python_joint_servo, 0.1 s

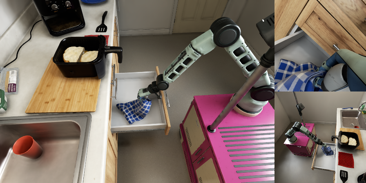R joints -72 43 13 106 0 -13 -12, 336 652 639, 0 15 -99, 0 99 15, 0, tips 13 33 104, 19 43 106, 2 41 106, -11 38 102, -23 40 92. Camera -300 716 1543, 62 -3 -78, -6 -100 -1
arm.servo_j([-1.257, 0.742, 0.220, 1.856, -0.007, -0.226, -0.206])
arm.gripper.move(0.000)
arm.move_thumb(0.013, 0.033, 0.104)
arm.move_index(0.019, 0.043, 0.106)
arm.move_middle(0.002, 0.041, 0.106)
arm.move_ring(-0.011, 0.038, 0.102)
arm.move_little(-0.023, 0.040, 0.092)

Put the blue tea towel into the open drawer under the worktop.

arm.servo_j([-1.262, 0.782, 0.205, 1.888, -0.007, -0.250, -0.212])
arm.move_thumb(0.018, 0.068, 0.083)
arm.move_index(0.015, 0.019, 0.093)
arm.move_middle(0.005, 0.029, 0.099)
